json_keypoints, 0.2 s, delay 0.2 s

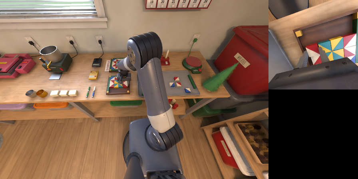R 488 210 38, 1 0 -100, 1 100 0, 39. Base. Camera 11 151 687, 54 -3 -84, -5 -100 0
{"arm": {"points": [486.7, 209.2, 157.8, 487.5, 180.3, 37.7, 487.9, 239.3, 38.0]}, "base": [0.0, 0.0, 0.000]}

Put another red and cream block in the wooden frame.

{"arm": {"points": [488.1, 211.0, 156.7, 488.9, 183.6, 36.6, 489.3, 239.6, 36.8]}}
